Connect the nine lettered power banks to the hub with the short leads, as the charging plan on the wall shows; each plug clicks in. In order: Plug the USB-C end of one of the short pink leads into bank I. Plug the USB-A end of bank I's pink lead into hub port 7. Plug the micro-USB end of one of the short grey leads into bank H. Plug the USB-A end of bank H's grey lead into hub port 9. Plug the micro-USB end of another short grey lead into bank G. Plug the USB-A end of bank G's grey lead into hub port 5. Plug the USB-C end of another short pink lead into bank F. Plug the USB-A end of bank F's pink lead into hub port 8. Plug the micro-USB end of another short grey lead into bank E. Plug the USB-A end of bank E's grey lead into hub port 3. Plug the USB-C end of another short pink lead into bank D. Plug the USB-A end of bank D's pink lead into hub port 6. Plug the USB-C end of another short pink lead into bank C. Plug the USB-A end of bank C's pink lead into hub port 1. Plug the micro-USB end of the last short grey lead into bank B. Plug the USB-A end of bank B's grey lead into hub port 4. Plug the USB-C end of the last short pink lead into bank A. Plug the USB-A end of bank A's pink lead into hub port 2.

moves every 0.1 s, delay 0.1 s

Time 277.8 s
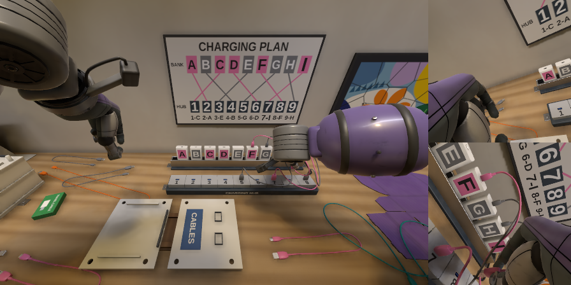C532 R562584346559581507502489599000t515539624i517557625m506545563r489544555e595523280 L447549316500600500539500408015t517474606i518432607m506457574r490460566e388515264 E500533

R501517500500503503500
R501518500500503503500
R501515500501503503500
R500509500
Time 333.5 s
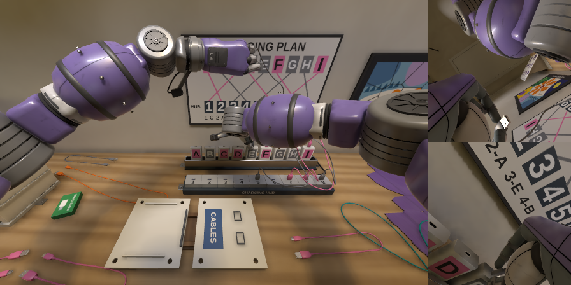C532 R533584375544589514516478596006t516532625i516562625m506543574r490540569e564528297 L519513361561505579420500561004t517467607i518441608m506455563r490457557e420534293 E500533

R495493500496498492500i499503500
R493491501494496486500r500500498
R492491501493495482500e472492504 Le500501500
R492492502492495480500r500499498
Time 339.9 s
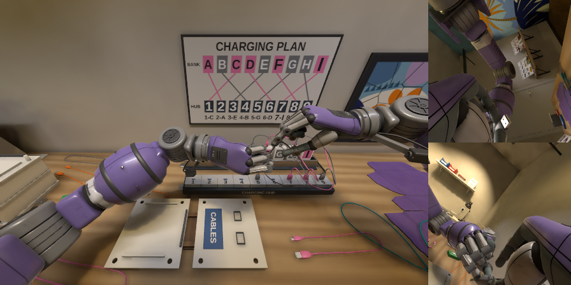C532 R535550321433574512427432508011t515529625i515565626m506543574r490540566e616548253 L528559322592515536461525588004t518467607i519441608m506455565r490458558e420573283 E500533

R490511502
R493508502
hold
R499501500
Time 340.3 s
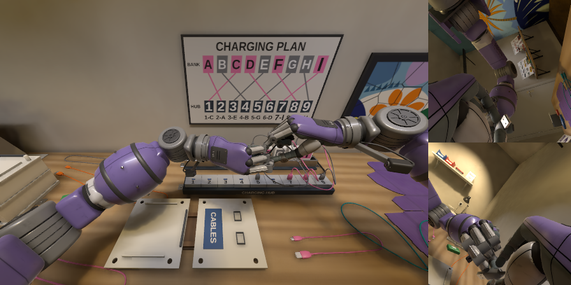C532 R530556322435575514426434512011t515529625i515565626m506543574r490540566e615550254 L528559322592515536461525588004t518467607i519441608m506455565r490458558e420573283 E500533

hold
hold
hold
hold
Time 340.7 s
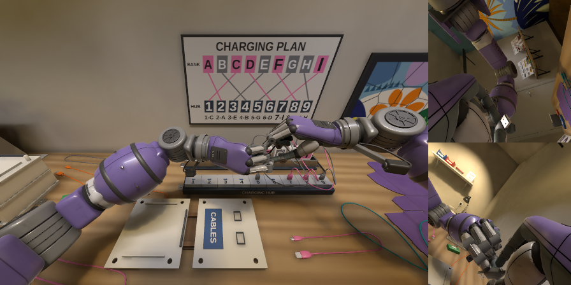C532 R529557322435575514426434512011t515529625i515565626m506543574r490540566e615550254 L528559322592515536461525588004t518467607i519441608m506455565r490458558e420573283 E500533

hold
hold
hold
R499501500500501500500t500501500i500499500
R498501501500502500500t500504500i500497500
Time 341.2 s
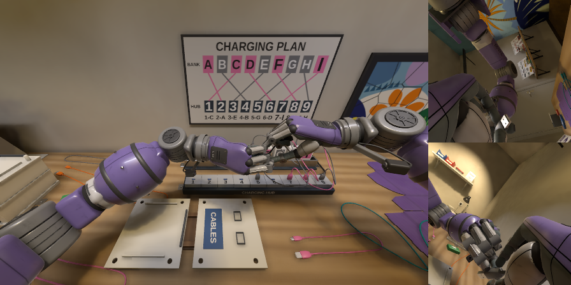C532 R529557322435575514426434512011t515529625i515565626m506543574r490540566e615550254 L528559322592515536461525588004t518467607i519441608m506455565r490458558e420573283 E500533

Rt500506500i500495500
Rt500506500i501494500
Rt500506500i501494500
Rt500506500i501494500
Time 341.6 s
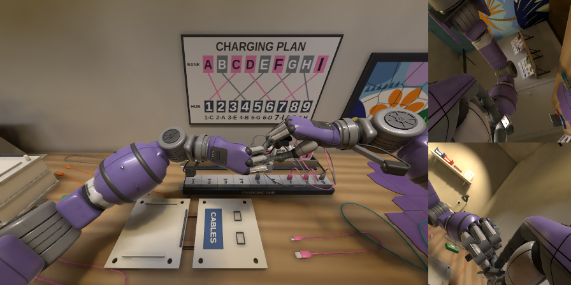C532 R529557323436575515426434513005t515533625i515562626m506543574r490540566e615550254 L528559322592515536461525588004t518467607i519441607m506455565r490458558e420573283 E500533

Rt500501500i500494500
Rt500500499i500494500
Rt500504499i500496499
Rt500510498i501493498m500500499r500500499
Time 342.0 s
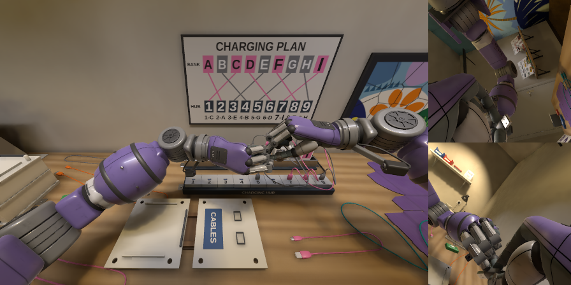C532 R529557323436575515426434513000t515535625i516555626m506543574r490540566e615550254 L528559322592515536461525588004t518467607i519441607m506455565r490458558e420573283 E500533

Rt501514496i502490496m500500497r500500497
Rt501515496i502489496 Lt500496498i500502499
Ri502488496m500500497r500500497 Lt500499500i500501500
Rt501514496m500500497r500500497 Lt500501500i500499500
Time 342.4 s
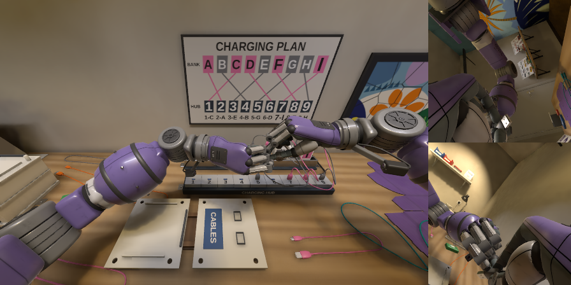C532 R529557323436575515426434513000t515537625i516555626m506543572r490540564e615550254 L528559322592515536461525588004t518467607i519441607m506455565r490458558e420573283 E500533

Rm500500497 Lt500502500
Rm500500497r500500497 Lt500503501i500497500
Lt500503501i500497500
Rt501514495m500500497r500501497 Lt500505500i499493500m500500501r500500501
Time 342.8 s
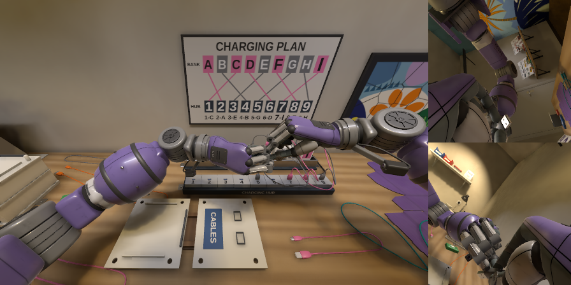C532 R529557323436575515426434513000t515537625i516555626m506543569r490540561e615550254 L528559322592515536461525588006t518468607i518440607m506455565r490458558e420573283 E500533

Lt500505500i499493500m500501505r500501504
Rm500500497r500501498 Li499495500m500501507r500501505
Lt499501499m500501507r500501505
Rm500501498r500501499 L500501499r500501504
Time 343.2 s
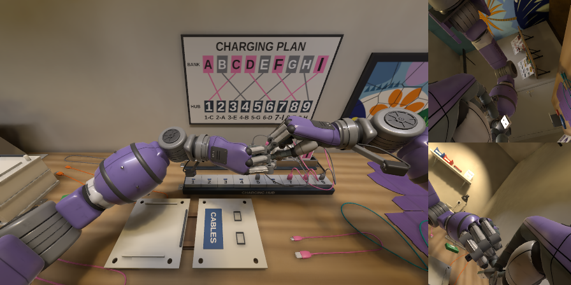C532 R529557323435575515426434513000t515538625i516555626m506544566r490541558e615550254 L528559322592515536461525588015t518474607i518433607m506456568r490459560e420573283 E500533

L497503497m500500503r500501503
L492506495
Rm500501499r500501499 L482507491r500500501
R501500500 L473506487
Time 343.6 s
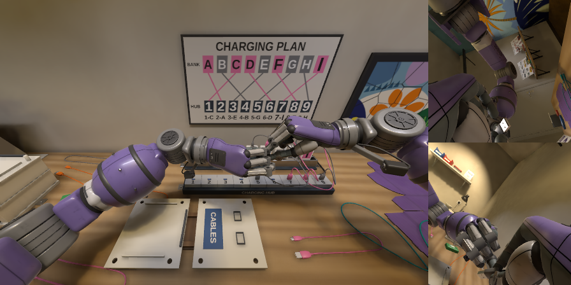C532 R529557323435575515426434513000t515538625i516555626m506545564r490542557e615550254 L527560321592515536461525588015t517474606i517432608m506457574r490460565e418574282 E500533

R506497500 L461501486498498502500e464496480
R511494500 L452495487495497505500e456486477
R513492502499505497500 L445491491490494510500e452474476
R511493504499510494500 L440490495486491515500e451464474
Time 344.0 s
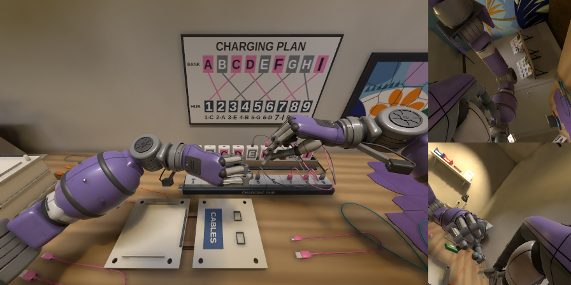C532 R531556323435575515426434513000t515538625i516555626m506545563r490543556e616550253 L512561316590519538457527586015t517474606i517432608m506457574r490460566e405573274 E500533

R499498507498516490500 L439489498483490518500e456458474
R488503510498522487500 L438489500482489519500e462457473
R482505510498524486500 L441490501482489518500e471463475
R483505509499522487500e497481510 L447491501484490517500e479470479
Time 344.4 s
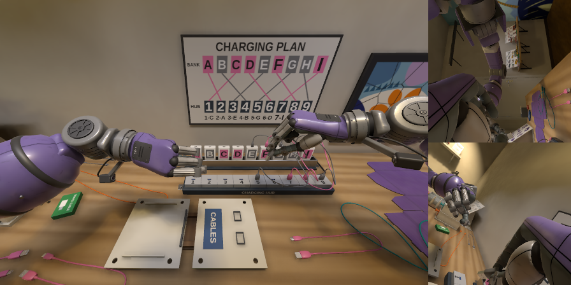C532 R532556326450583525423445531000t515538625i516555626m506545563r490543556e618544251 L486558314576549543439532572015t517474606i517432608m506457574r490460566e386557263 E500533

R482505510499523487500 L446491501484490517500e483472480
R481505511499524487500 L444492501483490517500e488476484
R479505513499525486500 L441491502482489518500e492477489
R479506514499526485500 L440491503482489519500
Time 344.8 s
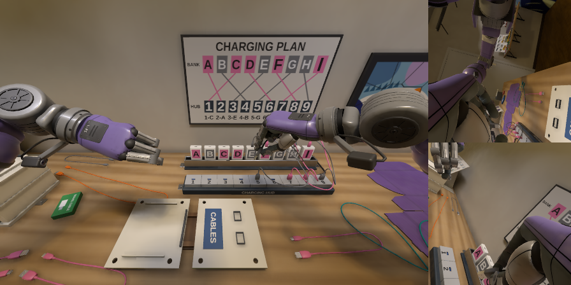C532 R527558330473590534426458553000t514538625i516555626m506545563r490543556e615537258 L466555314558571539424531557015t517474606i517432608m506457574r490460566e379545254 E500533

R479506515499527485500 L440491503482488520500
R479506515499527485500 L439492503481488520500
R478507515498527484500 L439492503481488520500
R478508515498527484500e435484547 L440493504481489520500
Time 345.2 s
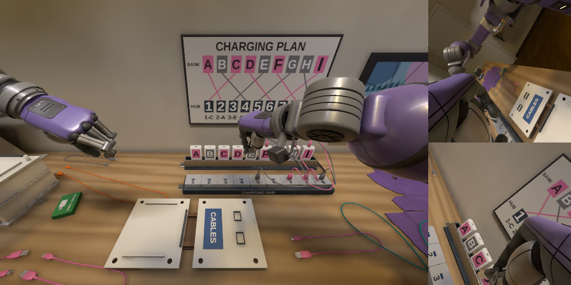C532 R520561335504593536443473578000t514538625i516555626m506545563r490543556e599534278 L440552314531591526409521536015t517474606i517432608m506457574r490460566e378538252 E500533

R478508515498527484500e432479539 L448494503484490517500e506486513
R479508515498527484500e428482532 L461495502488493513500
R479509514498526484500e429484524 L476497501493496509500
R481512513498524485500e431485516 L490500502496498505500e503497505
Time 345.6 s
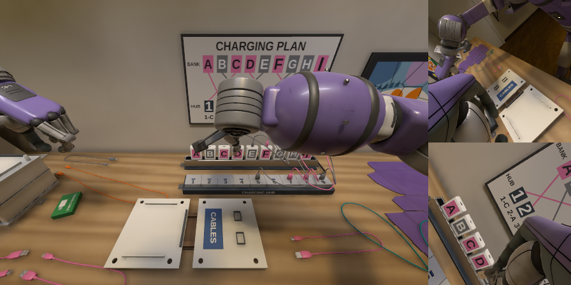C532 R511564342539589523476486596000t514538625i516555626m506545563r490543556e573528294 L414549314504600503401504517015t517474606i517432608m506457574r490460566e380534256 E500533

R485517511499519488500e443486508
R491523507500512492500e463498505
R496529502500505496500e482510503 L501500500
R499533500500502499500e492517503
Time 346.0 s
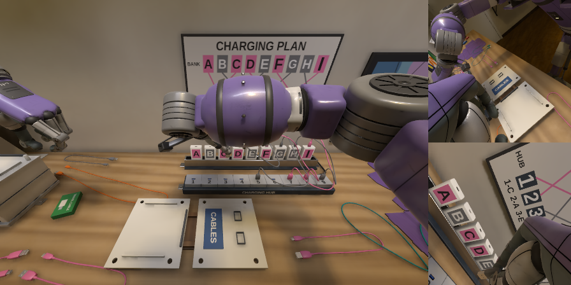C532 R506570346558581508501489599000t514538625i516555626m506545563r490543556e551523298 L412549314500600500401500515015t517474606i517432608m506457574r490460566e381533258 E500533

R500531500e497516502
R500524500e500512501
R500514500
R500506500
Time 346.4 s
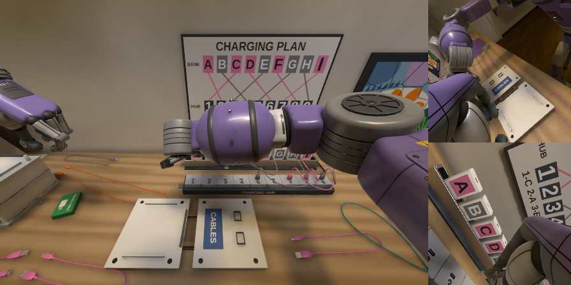C532 R506582346559580507502489599000t514538625i516555626m506545563r490543556e549530299 L412549314500600500401500515015t517474606i517432608m506457574r490460566e380533258 E500533

hold
hold
hold
hold
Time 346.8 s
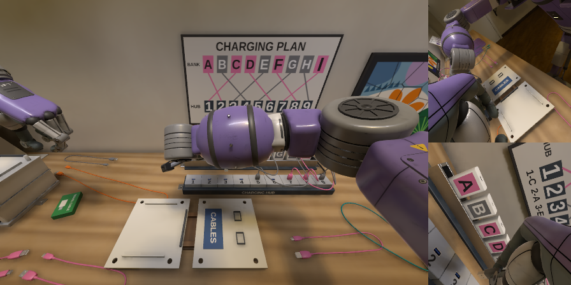C532 R506584346559580507502489599000t514538625i516555626m506545563r490543556e549530299 L412549314500600500401500515015t517474606i517432608m506457574r490460566e380533258 E500533

R500504500501500501500
R500508500501500502500
R501514499502500503500
R501517500503500504500
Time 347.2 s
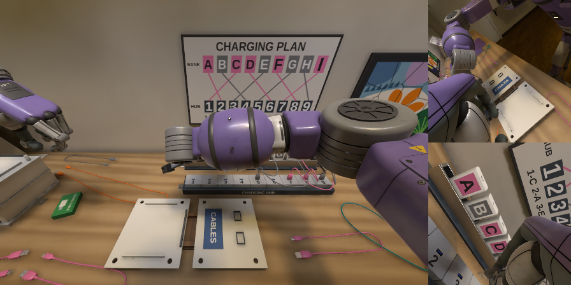C532 R506585346558581508502488599000t514538625i516555626m506545563r490543556e549532299 L412549314500600500401500515015t517474606i517432608m506457574r490460566e380533258 E500533

R501518500503500503500
R500515499502500502500
R500509500
R500505500
